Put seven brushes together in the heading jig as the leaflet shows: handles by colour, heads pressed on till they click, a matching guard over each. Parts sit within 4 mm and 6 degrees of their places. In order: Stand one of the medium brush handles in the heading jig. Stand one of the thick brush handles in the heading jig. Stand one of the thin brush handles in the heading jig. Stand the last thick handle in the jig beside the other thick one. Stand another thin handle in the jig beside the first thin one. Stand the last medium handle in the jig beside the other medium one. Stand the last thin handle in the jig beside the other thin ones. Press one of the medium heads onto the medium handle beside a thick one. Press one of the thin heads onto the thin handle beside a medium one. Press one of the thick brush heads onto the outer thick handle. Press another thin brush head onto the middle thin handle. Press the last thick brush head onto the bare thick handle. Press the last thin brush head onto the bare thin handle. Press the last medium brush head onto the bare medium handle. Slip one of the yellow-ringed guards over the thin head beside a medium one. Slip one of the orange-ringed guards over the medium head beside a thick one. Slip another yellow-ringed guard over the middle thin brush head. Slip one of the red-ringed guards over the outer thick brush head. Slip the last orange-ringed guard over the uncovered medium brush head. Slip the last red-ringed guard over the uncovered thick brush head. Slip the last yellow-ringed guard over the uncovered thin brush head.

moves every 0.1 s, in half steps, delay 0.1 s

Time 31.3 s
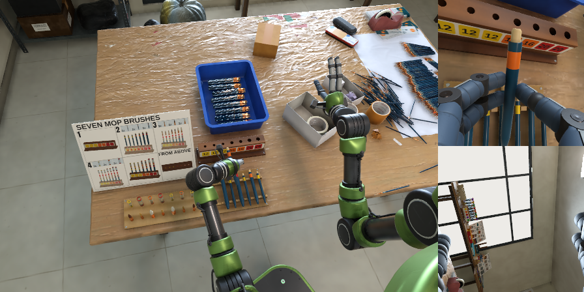C558 R601688440484474595504403474126t500425646i512574647m488574647e621740316 L523754388518577561595470510008t500512645i512487647m488487647e522734271

L535466541546486522500
L534472539546484522500
L532474541546484522500
L531476539546484522500
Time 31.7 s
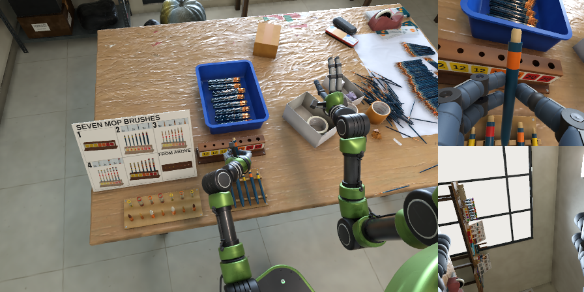C558 R601688440484474595504403474126t500425646i512574647m488574647e621740316 L528748395504561579597479511008t500512645i512487647m488487647e526736266

L530478540546486522500
L528482544546486522500
L521486549546486522500
L515494554546484522500
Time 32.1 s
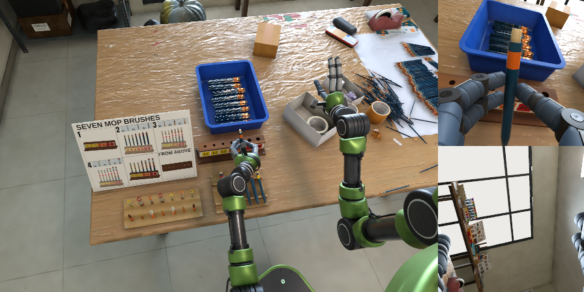C558 R601688440484474595504403474126t500425646i512574647m488574647e621740316 L533744402491540591598488515008t500512645i512487647m488487647e530737264

L509500559545484521500
L506504559542486520500
L501504553536486520500
L501504540528490516500
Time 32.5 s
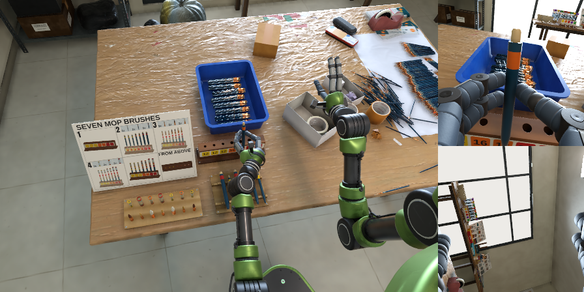C558 R601688440484474595504403474126t500425646i512574647m488574647e621740316 L534743411481518597598495520008t500512645i512487647m488487647e532736268

L499502524519492511500
L499500511
hold
hold
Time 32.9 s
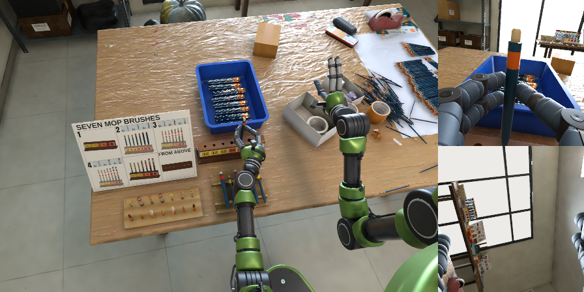C558 R601688440484474595504403474126t500425646i512574647m488574647e621740316 L534743418474501597597500526008t500512645i512487647m488487647e532734273

hold
hold
L500502497
L500506497501500502500
L500518497
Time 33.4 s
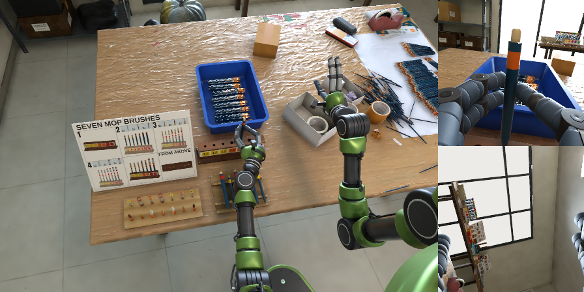C558 R601688440484474595504403474126t500425646i512574647m488574647e621740316 L534744418474500597597500526008t500512645i512487647m488487647e532734273

L500530497
L499546498
L499558498
L499564498
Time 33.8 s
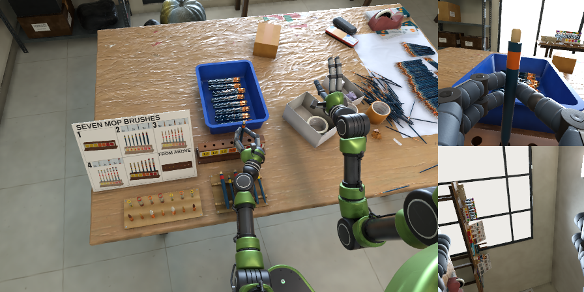C558 R601688440484474595504403474126t500425646i512574647m488574647e621740316 L534749418474500597597500526008t500512645i512487647m488487647e532734274

L500566497
L500560497
L500550497
L499536498
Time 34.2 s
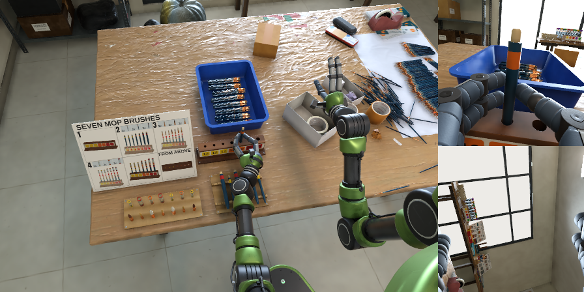C558 R601688440484474595504403474126t500425646i512574647m488574647e621740316 L534759418474500597597500526008t500512645i512487647m488487647e532732277

L500524497
hold
hold
hold
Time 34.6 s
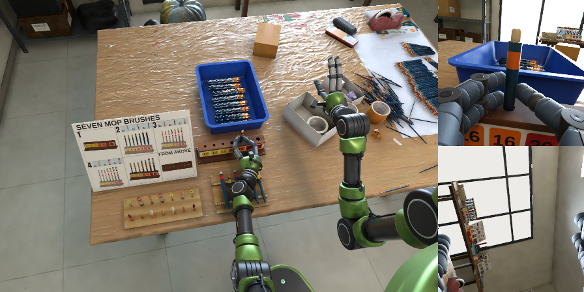C558 R601688440484474595504403474126t500425646i512574647m488574647e621740316 L534764418474500597597500526008t500512645i512487647m488487647e532731279

hold
Lt500495498i500505498m500505498
Lt500499500i500501500m500501500
Lt500502500i500499500m500499500
Lt500503500i500497500m500497500
Lt500504500i500496500m500496500
